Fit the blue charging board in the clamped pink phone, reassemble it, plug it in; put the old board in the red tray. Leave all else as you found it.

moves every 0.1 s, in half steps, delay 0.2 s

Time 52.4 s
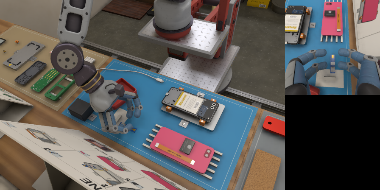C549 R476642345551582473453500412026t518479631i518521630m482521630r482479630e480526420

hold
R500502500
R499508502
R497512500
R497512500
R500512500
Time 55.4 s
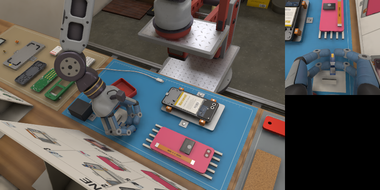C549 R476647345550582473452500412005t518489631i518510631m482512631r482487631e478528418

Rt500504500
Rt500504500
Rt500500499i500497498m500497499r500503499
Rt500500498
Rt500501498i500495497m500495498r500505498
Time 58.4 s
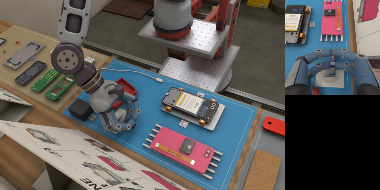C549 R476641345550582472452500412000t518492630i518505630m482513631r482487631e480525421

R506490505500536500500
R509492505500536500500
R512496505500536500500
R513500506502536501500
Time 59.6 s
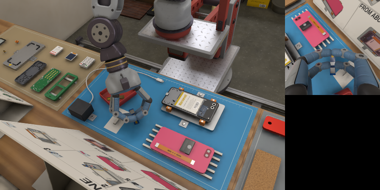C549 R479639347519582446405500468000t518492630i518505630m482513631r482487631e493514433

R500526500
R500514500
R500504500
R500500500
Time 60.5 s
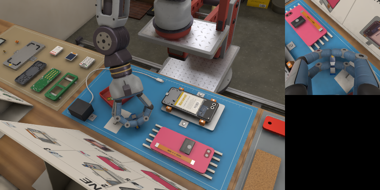C549 R479646347516582445404500472000t518492630i518505630m482513631r482487631e492516429

R500508500
R500506500501500498500
R500506500
R500500500500500500500
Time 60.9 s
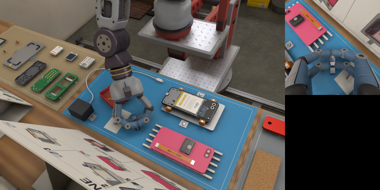C549 R479647347516582445404500472000t518492630i518505630m482513631r482487631e491517428

hold
hold
hold
hold
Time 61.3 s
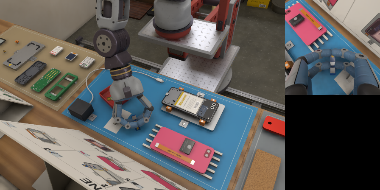C549 R479647347516582445404500472000t518492630i518505630m482513631r482487631e491517428

hold
Rt500501499m500496498r500504498
Rt500497500i500504500m500499499r500501499
Rt500489501i500513501m500506500r500494500
Rt500485501i500519501m500510500r500490500
Ri500516500m500510500r500490500
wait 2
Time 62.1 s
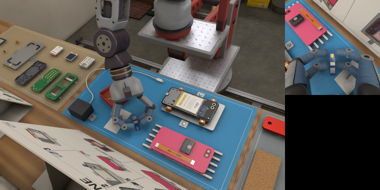C549 R479647347516582445404500472017t518482631i518515631m482517631r482483631e491517428

Ri500501500m500502500
Ri500499500
Ri500499500
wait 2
R500488500
R500474500
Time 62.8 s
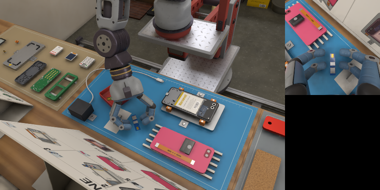C549 R479647347516582445404500472031t518476631i518523630m482523630r482477630e491517428

R500460500
R500458500500496500500
R500468500500484500500
R498484499500470500500
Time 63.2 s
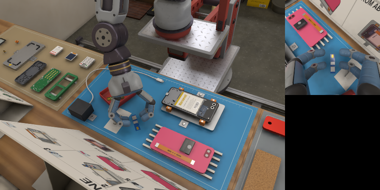C549 R479642347516582445404500471031t518476631i518523630m482524630r482477630e493515431

R497492500501462498500
R497494503501460498500
R499494504500460500500
R501496506500460500500
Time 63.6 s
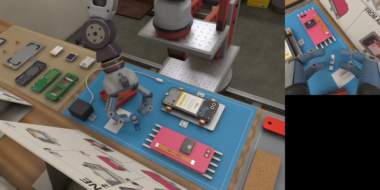C549 R479638347528582450412500452031t518476631i518523630m482524630r482477630e491515432

R501496508500460500500
R502498510500460500500
R502500510500460500500
R502500510501460498500
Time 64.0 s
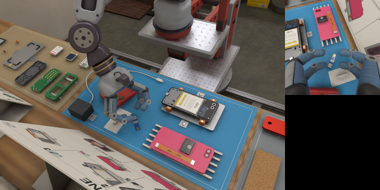C549 R480637349540582460430500429031t518476631i518523630m482524630r482477630e488517430

R502500510501460498500
R502500510501460498500
R502500510498462499500
R504502508498462499500
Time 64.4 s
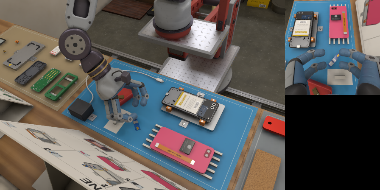C549 R481637351550582473453500412031t518476631i518523630m482524630r482477630e484520427

R504502508500460500500
R503504505500460500500
R503504505500460500500
R503504505501460498500
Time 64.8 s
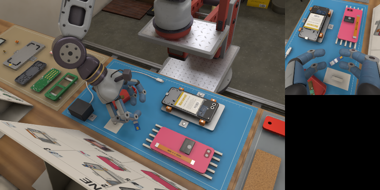C549 R481637353556582486476500403031t518476631i518523630m482524630r482477630e482523422

R502506504501460498500
R502506501500460500500
R501508498500460500500
R501508498500464500500
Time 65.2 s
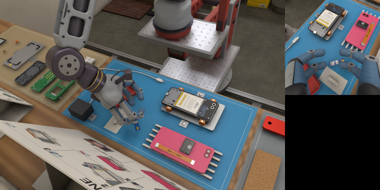C549 R482638355558582503504500400031t518476631i518523630m482524630r482477630e481528417

R501518498500478500500
R500524500500490500500
R500522500
R500508500
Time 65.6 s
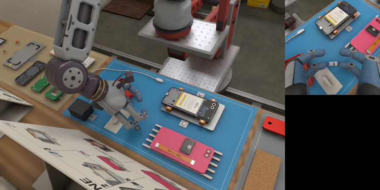C549 R482641355555582516528500404031t518476631i518523630m482524630r482477630e481532412

hold
hold
R500502500500502500500
R498508499
R497510497500502500500
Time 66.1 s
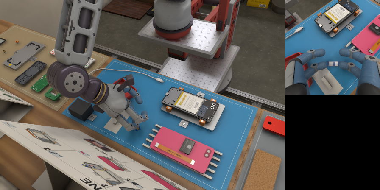C549 R482643355555582517529500404031t518476631i518523630m482524630r482477630e481533410

R497512497
R500512500
R500512500
R500508500
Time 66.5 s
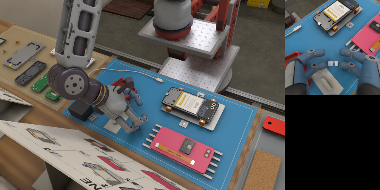C549 R481644355555582516528500404031t518476631i518523630m482524630r482477630e480534410

R500508500
R500508500
R500508500
R500506500
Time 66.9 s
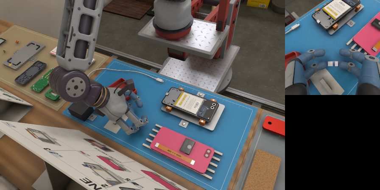C549 R482647355555582516528500404031t518476631i518523630m482524630r482477630e480535409

R500500500
Rm500500501
hold
hold
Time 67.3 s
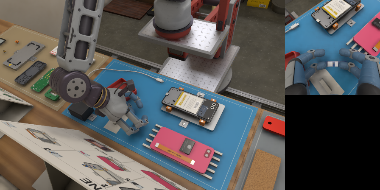C549 R482647355555582516528500404031t518476631i518523630m482524630r482476630e480535409

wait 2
R500498500t500504499i500497500m500497500r500503500
Rt500507499i500494500m500494500r500507500
Rt500510500i500491500m500491500r500510500
R500502500t500507500
R500500500t500499499i500497498m500496498r500504498
Rt500501497i500493495m500489494r500510493
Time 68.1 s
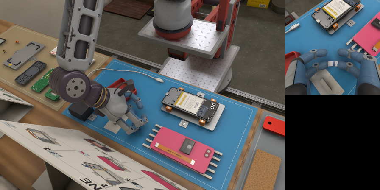C549 R481647355555582516528500404023t518481630i518520630m482520630r482480631e480535409

Rt500505495i500488492m500483489r500516489
R500502500t500507495i500488493m500482489r500518489
Ri500493496
R500500500t500501499i500498499
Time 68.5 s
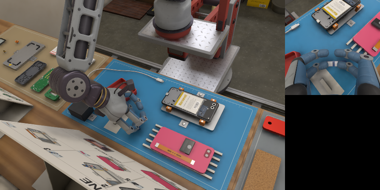C549 R481647355555582516528500404007t518486628i518510626m482519631r482481631e480535409

Rt500499501i500502502m500484491r500516491
Rt500495503i500507505m500490495r500510495
R500498500t500495503i500508504m500492495r500508495
R500496500t500501500i500500499m500485491r500515491
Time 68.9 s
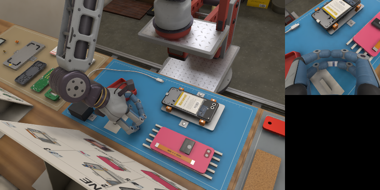C549 R481647355555582516528500404000t518490625i518504623m482519631r482481631e480535409

R500494500t500505497i500493495m500482489r500518489
R500494500
R500494500t500502499i500496499m500482490
R500492500
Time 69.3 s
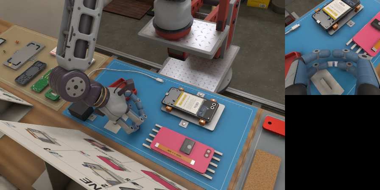C549 R482646355555582516528500404002t518489626i518507624m482519630r482481630e480535409

R500488500t500497502i500504503m500487493r500513493
R500486500t500496502i500505503m500488494r500512494
Rt500501499i500499499m500482490r500518490
Ri500496497
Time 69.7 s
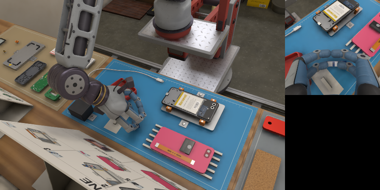C549 R482644355555582516528500404001t518489626i518505625m482519631r482481631e480534410

hold
Ri500498499
hold
hold
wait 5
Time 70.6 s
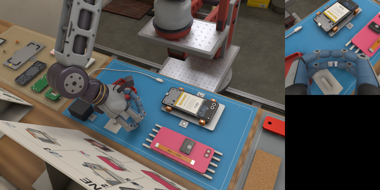C549 R482644355555582516528500404000t518490625i518504623m482519630r482481631e480534410

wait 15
R500482500
R502464501500504500500
R509462505500516500500
R520474511500530500500
R536486519500536500500
